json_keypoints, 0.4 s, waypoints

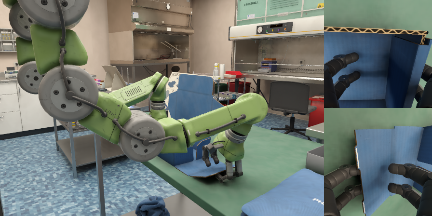R 523 -164 16, 0 45 -89, 1 89 45, 32, tips 19 -24 130, 18 24 131, -18 24 131, -18 -24 130. L 508 171 15, 0 5 -100, 0 100 5, 65, tips 19 41 143, 18 -40 142, -18 -40 142, -18 41 142. Base. Camera -12 -693 383, 52 83 -21, 84 -54 -1
{"right": {"points": [523.3, -218.2, 123.1, 523.3, -187.2, 4.3, 523.7, -140.8, 27.8], "thumb": [18.5, -24.3, 130.4], "index": [18.4, 23.8, 130.6], "middle": [-18.4, 24.0, 130.8], "ring": [-18.4, -23.9, 130.5]}, "left": {"points": [508.2, 164.7, 135.3, 508.3, 213.2, 17.5, 508.6, 127.9, 13.3], "thumb": [18.7, 41.2, 143.2], "index": [18.4, -40.2, 142.4], "middle": [-18.4, -40.0, 142.4], "ring": [-18.4, 41.0, 142.3]}, "base": [0.0, 0.0, 0.000]}

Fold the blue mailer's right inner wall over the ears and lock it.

{"right": {"points": [524.0, -230.8, 127.7, 524.2, -172.0, 21.2, 524.6, -141.5, 45.1], "thumb": [18.5, -18.6, 130.4], "index": [18.4, 15.3, 130.6], "middle": [-18.4, 15.6, 130.8], "ring": [-18.4, -15.7, 130.6]}, "left": {"points": [508.1, 162.5, 125.7, 507.3, 217.1, 9.4, 508.1, 125.3, 2.7], "thumb": [18.7, 41.0, 143.2], "index": [18.4, -47.2, 144.4], "middle": [-18.4, -48.2, 144.4], "ring": [-18.4, 40.9, 142.4]}, "base": [0.1, -0.1, 0.000]}
